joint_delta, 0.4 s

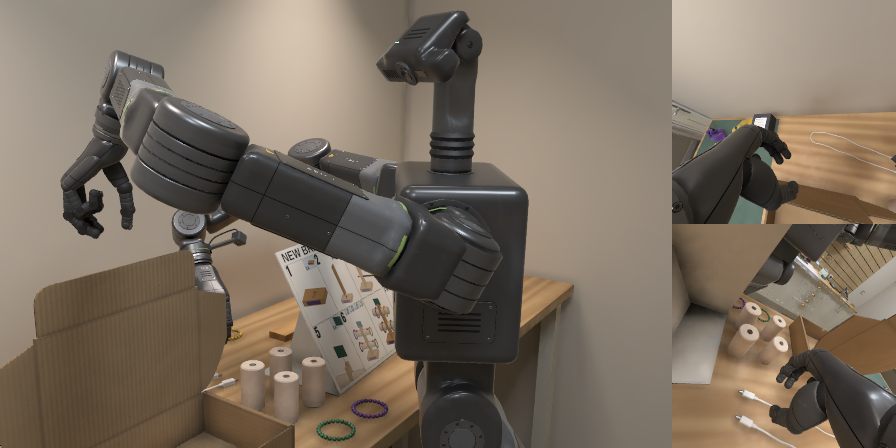R joints 99 48 -119 88 -40 70 76, 411 -215 108, 0 5 -100, -56 83 4, 31, tips 15 24 125, 24 70 125, 6 70 125, -10 40 66, -22 39 60. L joints 117 24 -91 85 -85 85 -113, 499 44 383, -22 -15 -96, -97 -4 23, 32, tips 15 -24 124, 23 -70 125, 6 -70 125, -10 -40 66, -22 -39 59. Torso joints 367. Base. Camera 97 1002 604, 6 -97 -22, -100 -7 1

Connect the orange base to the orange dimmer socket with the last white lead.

R463475496444489505465492t500506499i499497500m500498500r500500499l500500499 L499499500498500500499499t500501500i501500500m500500500r500500500l500500500 B500500500
